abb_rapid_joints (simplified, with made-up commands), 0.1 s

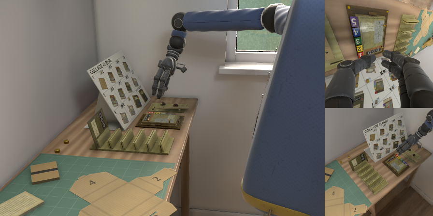R joints 86 63 -90 74 -75 37 -1, 807 -502 122, 1 63 -78, -28 75 60, 16, tips 0 -20 176, 15 19 178, -15 18 178. Torso joints 672. Base. Camera -86 861 654, 51 -79 -35, -85 -53 -2
MoveAbsJ [86.2,62.7,-90.3,74.5,-75.5,36.9,-0.9], v10, fine, tool0;
g_MoveTo 15.7;
Set_thumb [0.0,-19.7,176.4];
Set_index [15.2,18.7,177.9];
Set_middle [-15.2,18.3,178.2];
Set_torso [672.2];
Set_base [0.0,0.0,0.0];

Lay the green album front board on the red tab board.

MoveAbsJ [91.2,59.8,-93.4,75.3,-78.0,37.8,-7.5], v400, fine, tool0;
g_MoveTo 15.9;
Set_thumb [0.0,-19.7,176.3];
Set_index [15.2,19.5,177.9];
Set_middle [-15.2,18.6,178.3];
Set_torso [671.1];
